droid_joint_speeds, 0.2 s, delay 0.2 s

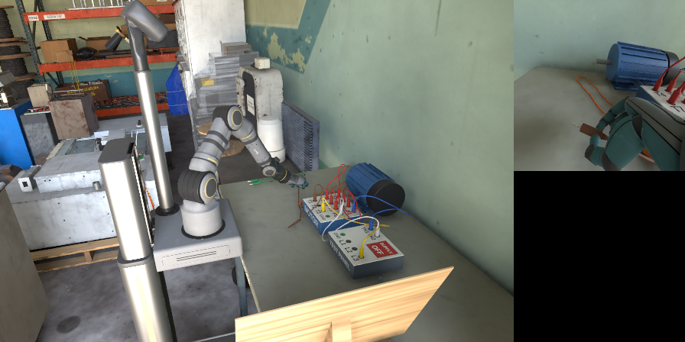R joints -49 43 -11 108 58 -22 21, 509 296 32, 28 50 -82, 88 -48 1, 2, tips 15 28 90, 16 47 92, 5 39 52. Torso joints 587. Base. Camera 39 -1062 764, 18 89 -41, 97 -23 -6

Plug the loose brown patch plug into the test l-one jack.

[1.15, -0.52, 0.92, 0.57, -2.04, 0.20, 0.55, 1.00, 0.005, 0.019, -0.015, 0.007, -0.020, -0.015, 0.000, 0.000, 0.000, 0.000, 0.000, 0.000, 0.00]
